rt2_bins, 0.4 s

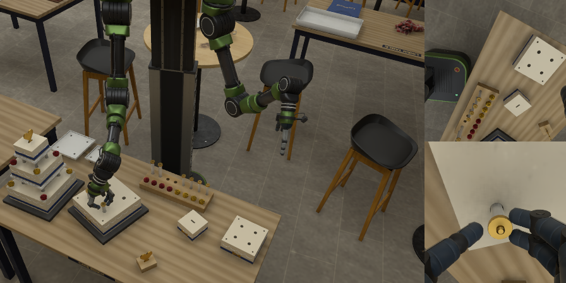R 640 -182 875, -6 3 -100, -73 68 6, 24, tips 0 -20 144, 12 22 146, -12 20 146. L 440 550 1194, 0 0 -100, 100 4 0, 126, tips 0 75 145, 12 -74 147, -12 -74 147. Base. Camera 1756 305 2293, -75 -2 -66, -10 99 7

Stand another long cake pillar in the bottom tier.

0 128 128 129 128 128 128 189 128 127 128 128 128 129 128 128 129 128 128 128 128 128 128 0 128 128 128 128 128 128 128 128 128 128 128 128
